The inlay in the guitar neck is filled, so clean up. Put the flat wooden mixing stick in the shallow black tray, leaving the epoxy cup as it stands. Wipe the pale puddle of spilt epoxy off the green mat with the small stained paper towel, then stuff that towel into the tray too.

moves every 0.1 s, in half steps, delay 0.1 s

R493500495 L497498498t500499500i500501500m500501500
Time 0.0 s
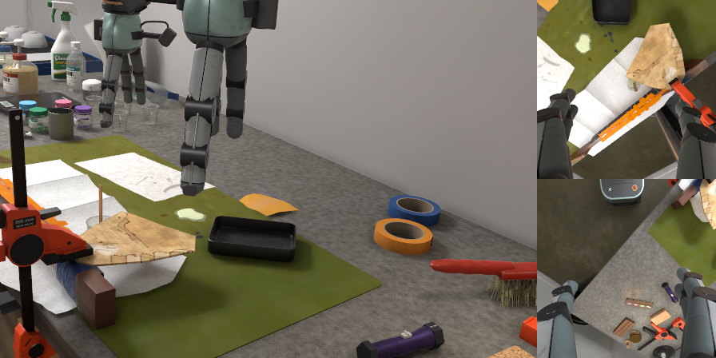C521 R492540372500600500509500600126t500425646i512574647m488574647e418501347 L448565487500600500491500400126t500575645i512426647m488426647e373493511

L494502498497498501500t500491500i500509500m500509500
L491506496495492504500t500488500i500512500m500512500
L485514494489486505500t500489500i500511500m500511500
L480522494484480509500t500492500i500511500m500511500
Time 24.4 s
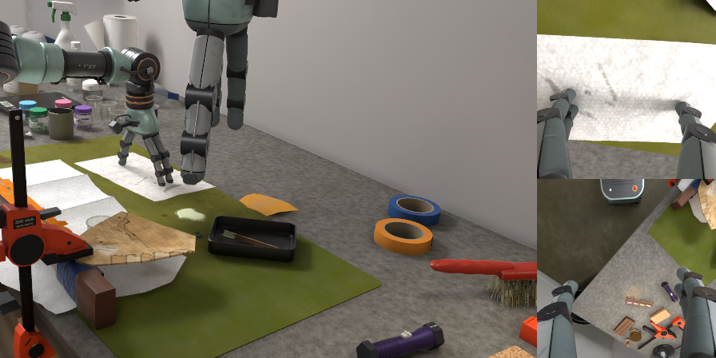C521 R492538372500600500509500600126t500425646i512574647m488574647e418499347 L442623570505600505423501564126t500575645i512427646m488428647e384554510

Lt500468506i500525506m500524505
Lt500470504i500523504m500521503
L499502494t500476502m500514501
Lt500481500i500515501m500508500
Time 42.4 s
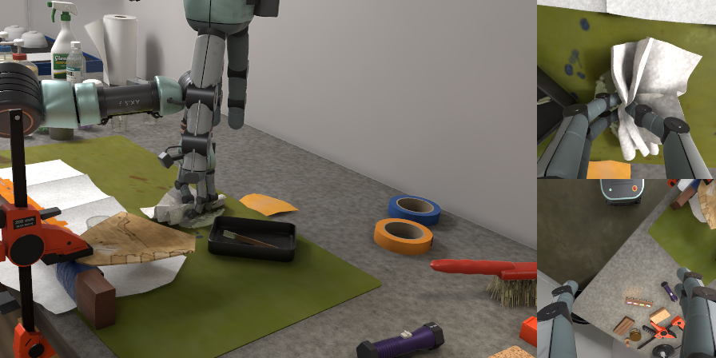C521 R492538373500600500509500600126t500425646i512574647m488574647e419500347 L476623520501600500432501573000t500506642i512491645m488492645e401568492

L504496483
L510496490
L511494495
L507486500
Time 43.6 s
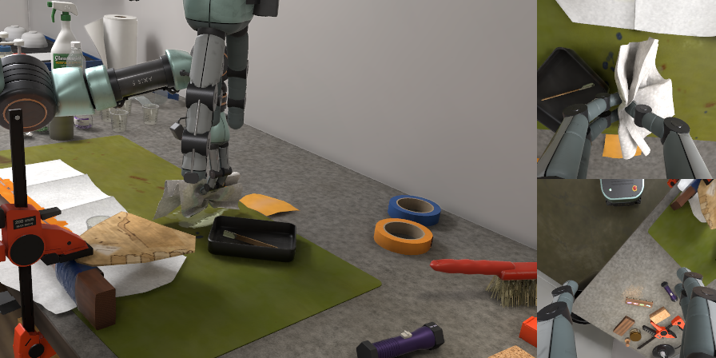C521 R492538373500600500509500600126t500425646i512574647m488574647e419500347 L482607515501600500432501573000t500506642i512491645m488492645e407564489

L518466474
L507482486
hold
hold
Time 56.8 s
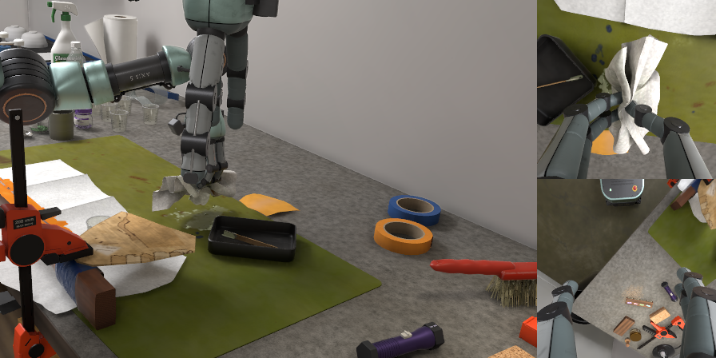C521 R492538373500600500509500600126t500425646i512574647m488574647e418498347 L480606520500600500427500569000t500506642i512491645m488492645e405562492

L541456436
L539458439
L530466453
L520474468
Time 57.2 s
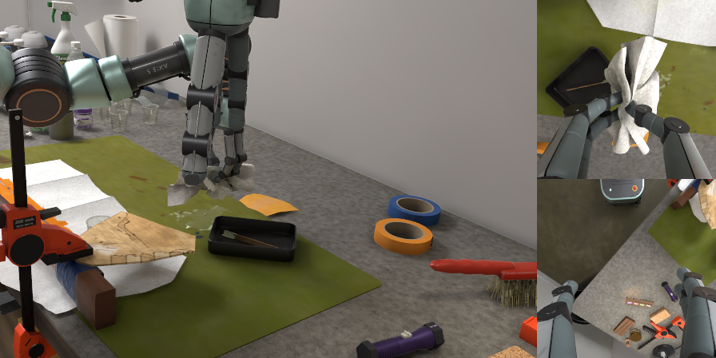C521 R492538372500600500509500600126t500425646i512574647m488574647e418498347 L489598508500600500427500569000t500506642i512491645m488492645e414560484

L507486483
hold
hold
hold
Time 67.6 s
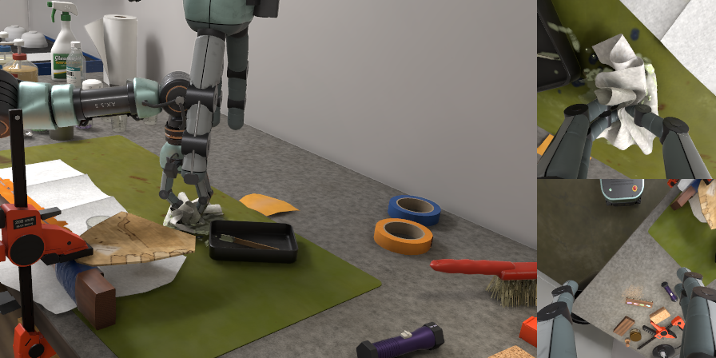C521 R492538372500600500509500600126t500425646i512574647m488574647e418498347 L473623516510599503403509523000t500506643i512491646m488492645e390572496

L500498522m500515493
L510496517t500482490i500516492
L515496513m500516493
L517496504i500517492
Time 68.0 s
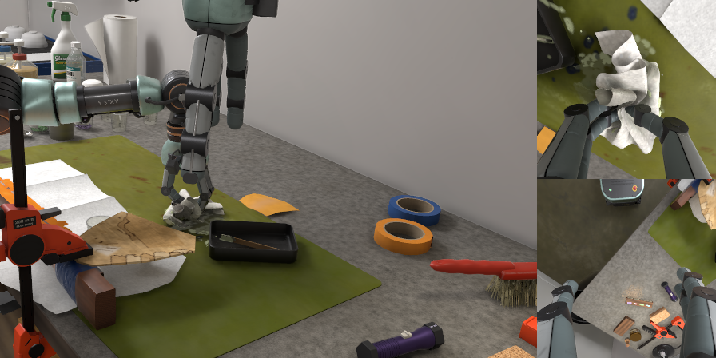C521 R492538373500600500509500600126t500425646i512574647m488574647e418498347 L474623521510599503403509523000t500506643i512491646m488492645e391570497

L519496496t500481489m500517492
L516496487i500518492
L510496482t500480488i500518491
L502498479
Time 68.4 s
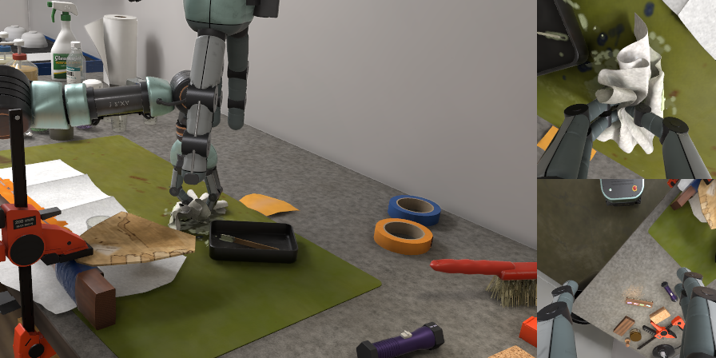C521 R492538372500600500509500600126t500425646i512574647m488574647e418498347 L478623520510599503403509523000t500506643i512491646m488492646e396570494

L496498478
L488498482
L483496486
L480496494
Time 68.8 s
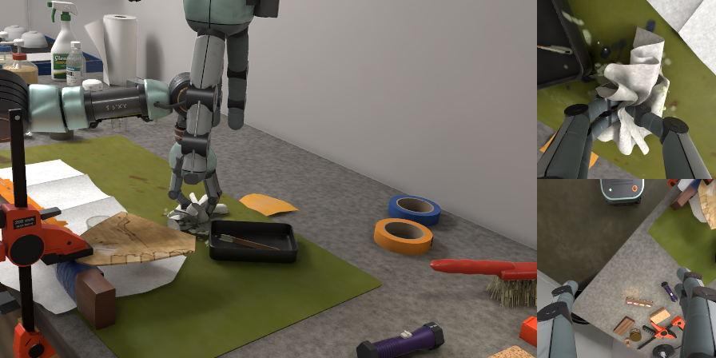C521 R492538372500600500509500600126t500425646i512574647m488574647e418498347 L478623517510599503403509523000t500506643i512491646m488492646e395571493

L481498499
L484498506
L488496511
L492496512
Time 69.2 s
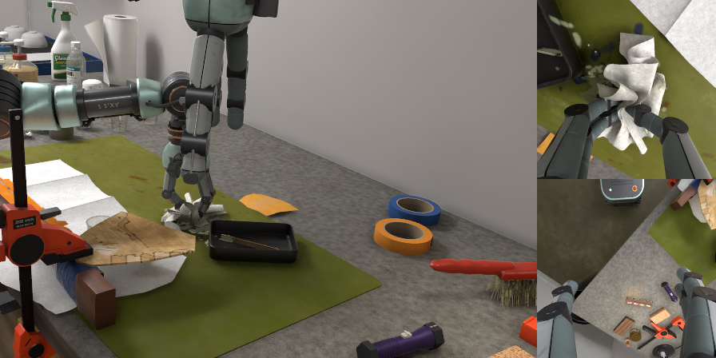C521 R492538372500600500509500600126t500425646i512574647m488574647e418498347 L474623517510599503403509523000t500506643i512491646m488492646e391572496

L497496512
L503496509
L507496507
L509498501
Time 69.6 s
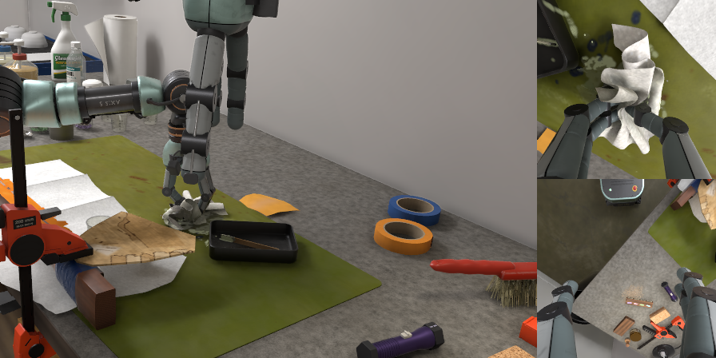C521 R492538372500600500509500600126t500425646i512574647m488574647e418498347 L474623520510599503403509523000t500506643i512491646m488492646e391570496

L509498497
L507498493
L504496491
L500496490
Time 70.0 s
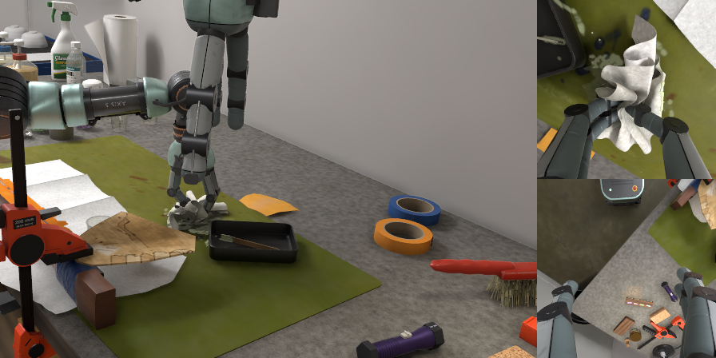C521 R492538372500600500509500600126t500425646i512574647m488574647e418498347 L477623519510599503403509523000t500506643i512491646m488492646e394570495

L495496489
L492498490
L492496494
L492488497
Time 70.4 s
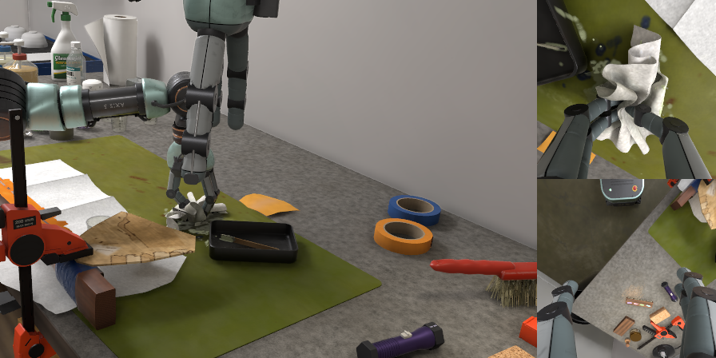C521 R492538372500600500509500600126t500425646i512574647m488574647e418498347 L476623518510599503403509523000t500506643i512491646m488492646e394571494

L492478497
L494462498
L496446499
L499436497
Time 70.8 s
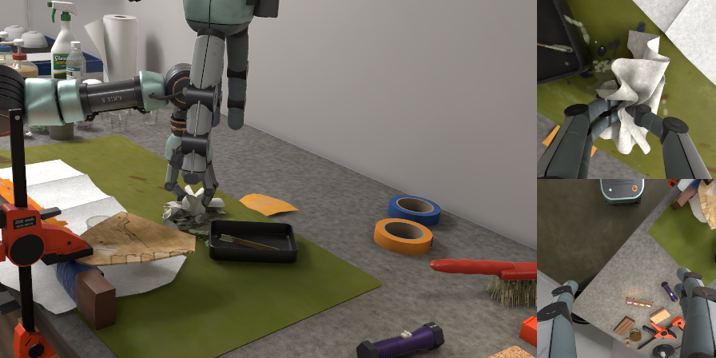C521 R492538372500600500509500600126t500425646i512574647m488574647e418498347 L476618518510599503403509523000t500506643i512491646m488492646e393570496

L502434494500502500500
L514438483503510499500
L529446471504520501500
L545450458506530499500
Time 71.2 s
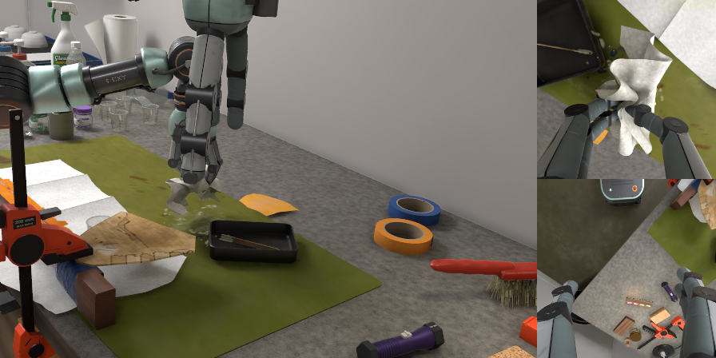C521 R492538373500600500509500600126t500425646i512574647m488574647e418498347 L478606516510599504404509528000t500506643i512491646m488492646e395567497

L555452451506536499500
L559454449506540499500
L558454447506540499500
L544464460506530499500
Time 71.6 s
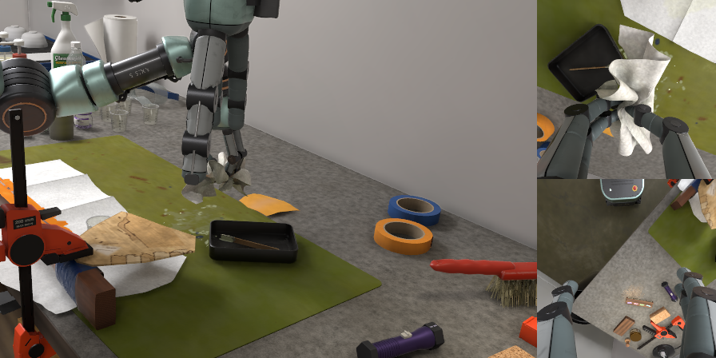C521 R492538372500600500509500600126t500425646i512574647m488574647e418498347 L488598508512599504413508548000t500506643i512491646m488492646e407565488

L528474473504520498500
L512486486
hold
hold
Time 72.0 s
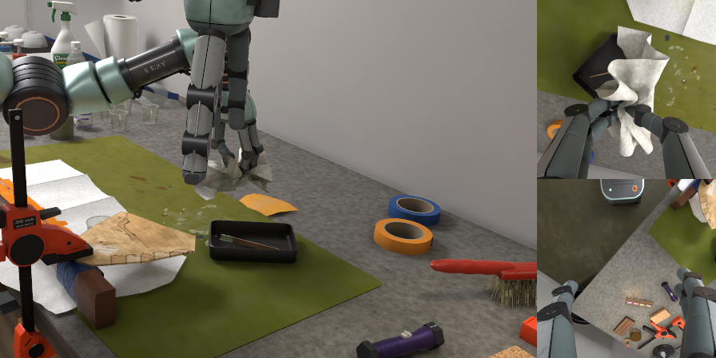C521 R492538372500600500509500600126t500425646i512574647m488574647e418498347 L495593502513599505422507562000t500506643i512491646m488492646e415562481

hold
hold
hold
L497496498
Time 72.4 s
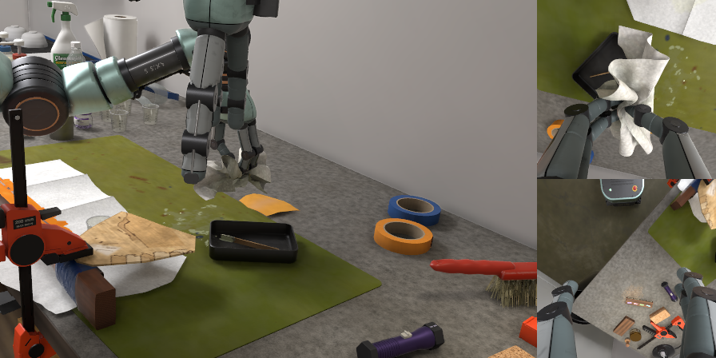C521 R492538373500600500509500600126t500425646i512574647m488574647e418498347 L495593502513599505422507562000t500506643i512491646m488492646e415563481

hold
hold
hold
hold
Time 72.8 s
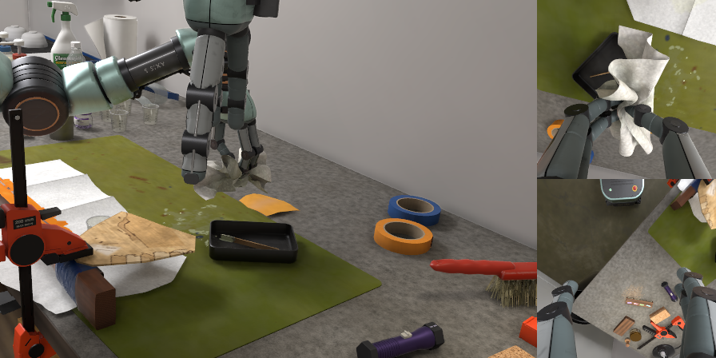C521 R492538372500600500509500600126t500425646i512574647m488574647e418498347 L495593502513599505422507562000t500506643i512491646m488492646e415563481

hold
hold
hold
hold
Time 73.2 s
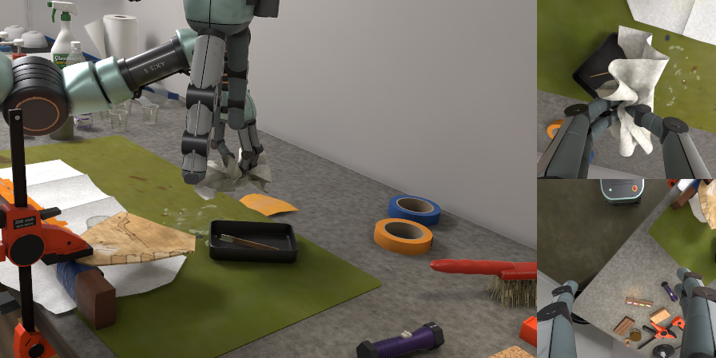C521 R492538372500600500509500600126t500425646i512574647m488574647e418498347 L495593502513599505422507562000t500506643i512491646m488492646e415562481

hold
hold
hold
hold
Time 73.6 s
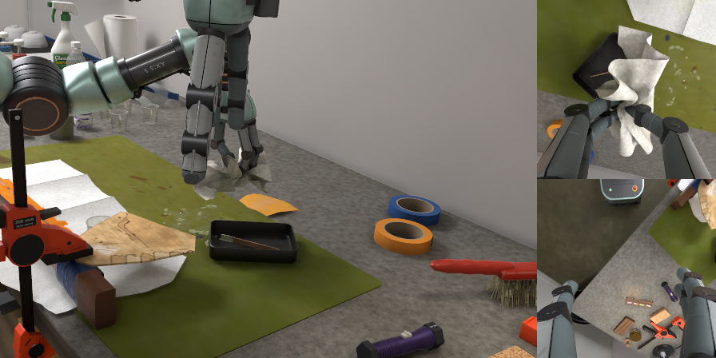C521 R492538372500600500509500600126t500425646i512574647m488574647e418498347 L495593502513599505422507562000t500506643i512491646m488492646e415562481

hold
hold
hold
hold
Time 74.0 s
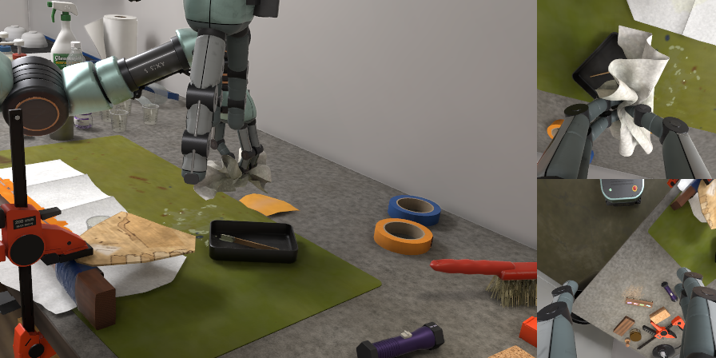C521 R492538372500600500509500600126t500425646i512574647m488574647e418498347 L495593502513599505422507562000t500506643i512491646m488492646e415562481

hold
hold
hold
hold
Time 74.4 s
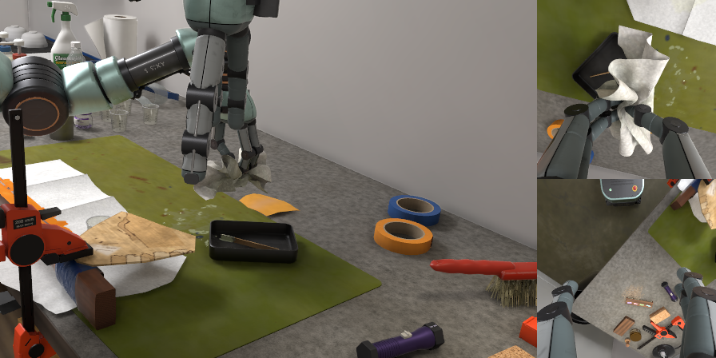C521 R492538372500600500509500600126t500425646i512574647m488574647e418498347 L495593502513599505422507562000t500506643i512491646m488492646e415562481

hold
hold
hold
hold
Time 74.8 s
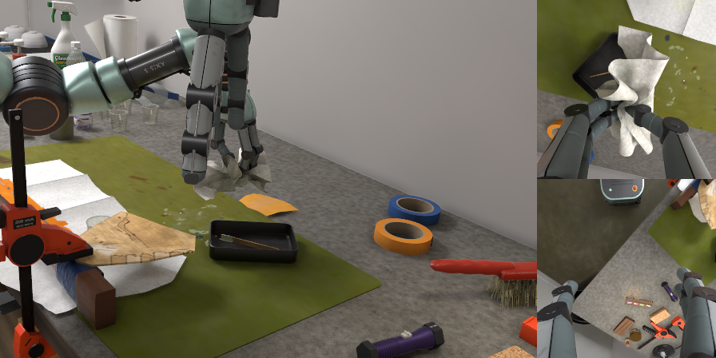C521 R492538372500600500509500600126t500425646i512574647m488574647e418498347 L495593502513599505422507562000t500506643i512491646m488492646e415562481

L492500497500508500500
L486504495502516501500
L479512495502526501500
L473516494503532502500
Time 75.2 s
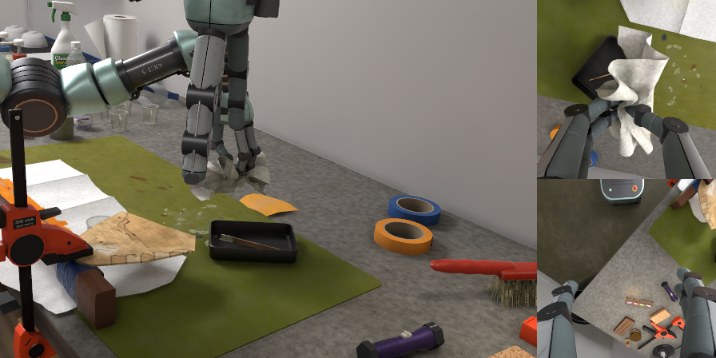C521 R492538372500600500509500600126t500425646i512574647m488574647e418498347 L494594501513599504426507567000t500506643i512491646m488492646e414563482

L468518493503538502500
L468518490503540502500
L468518493502538501500
L467520492502540501500
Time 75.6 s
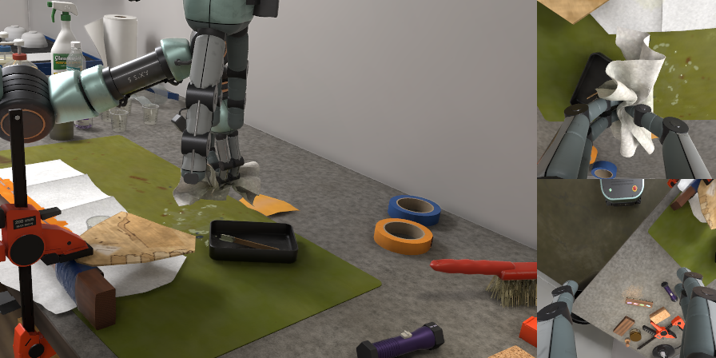C521 R492538373500600500509500600126t500425646i512574647m488574647e418498347 L488598500513599503447504585000t500506643i512491646m488492645e408567485

L468520493503538502500
L470520491502540504500
L470520491502540504500
L468518493503538502500
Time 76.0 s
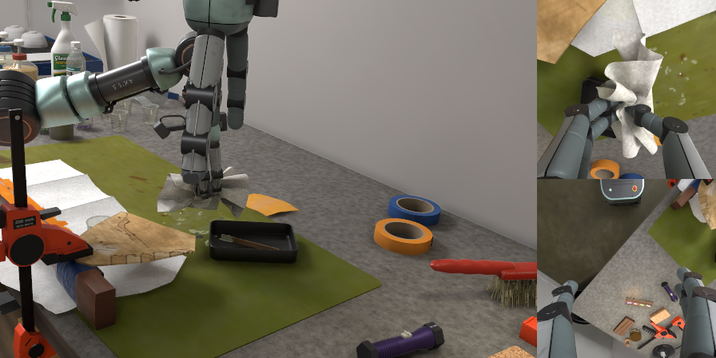C521 R492538372500600500509500600126t500425646i512574647m488574647e418498347 L482603499511599501472502596000t500505643i512491645m488492645e401571489

L470524494503534502500
L476528496501526503500
L483536500501516503500
L488544504499506504500
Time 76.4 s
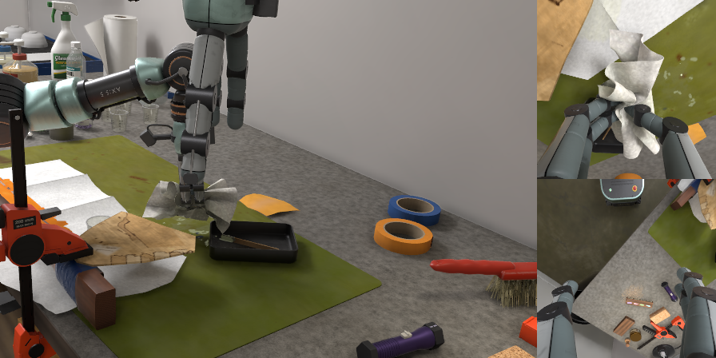C521 R492538372500600500509500600126t500425646i512574647m488574647e418498347 L477608498510600500494500600000t500505643i512491645m488492645e396573491

L489550505499502504500
L491548506499500504500
L493542507501500503500
L494536508501500503500
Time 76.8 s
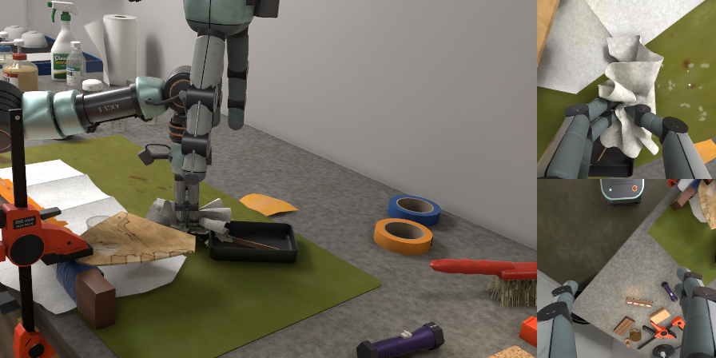C521 R492538372500600500509500600126t500425646i512574647m488574647e418498347 L476617499507600500496501600000t500505643i512491645m488492645e394575490

L500522510
L504508512
L507500515
L504498515
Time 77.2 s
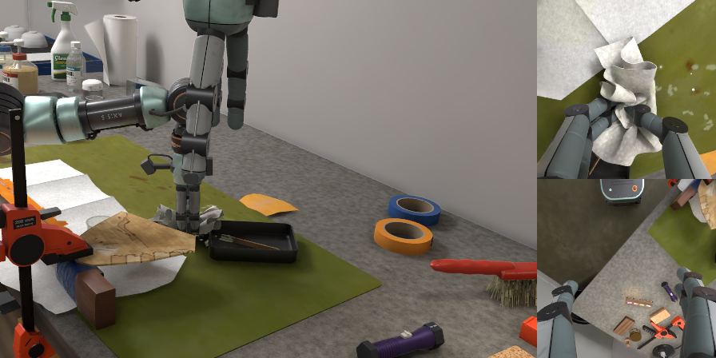C521 R492538372500600500509500600126t500425646i512574647m488574647e418498347 L476623502506600500496501600000t500505643i512491645m488492645e395576489

L498496513
L490496515
L485498514
L484498513
